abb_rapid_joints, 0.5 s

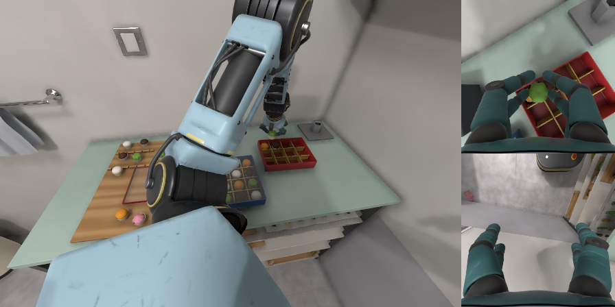R joints 112 47 -97 96 -74 98 140, 483 -204 244, 0 0 -100, 0 100 0, 112, tips 19 -66 131, 19 66 131, -19 66 131, -19 -66 131. L joints 142 21 146 101 15 4 -96, 472 584 117, 37 40 -84, 72 -70 -1, 10, tips 19 14 129, 19 -12 129, -19 -23 131, -19 23 131. Torso joints 675. Base. Head 70 44. Camera 82 78 558, 25 67 -70, 94 -35 0
T_ROB_R: MoveAbsJ [111.8,46.5,-96.7,95.9,-74.2,97.5,139.6], vmax, fine, tool0;
T_ROB_R: g_MoveTo 111.7;
T_ROB_R: Set_thumb [18.6,-65.8,131.2];
T_ROB_R: Set_index [18.6,65.7,131.2];
T_ROB_R: Set_middle [-18.6,65.7,131.2];
T_ROB_R: Set_ring [-18.6,-65.7,131.2];
T_ROB_L: MoveAbsJ [142.2,20.5,145.9,101.2,15.2,4.4,-95.9], vmax, fine, tool0;
T_ROB_L: g_MoveTo 9.6;
T_ROB_L: Set_thumb [18.6,13.9,129.2];
T_ROB_L: Set_index [18.6,-11.9,128.5];
T_ROB_L: Set_middle [-18.6,-22.6,131.4];
T_ROB_L: Set_ring [-18.6,23.4,131.1];
Set_torso [674.7];
Set_base [0.0,0.0,0.0];
Set_head [69.6,44.2];

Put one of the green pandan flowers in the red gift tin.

T_ROB_R: MoveAbsJ [111.8,46.6,-96.7,96.1,-74.2,97.6,139.7], vmax, fine, tool0;
T_ROB_L: MoveAbsJ [129.6,15.9,147.5,90.6,72.6,14.8,-155.8], vmax, fine, tool0;
T_ROB_L: g_MoveTo 9.7;
T_ROB_L: Set_thumb [18.6,13.8,129.2];
T_ROB_L: Set_index [18.6,-12.1,128.2];
T_ROB_L: Set_middle [-18.6,-13.5,129.0];
T_ROB_L: Set_ring [-18.6,14.8,128.8];
Set_base [0.1,0.0,0.0];
Set_head [69.5,44.2];
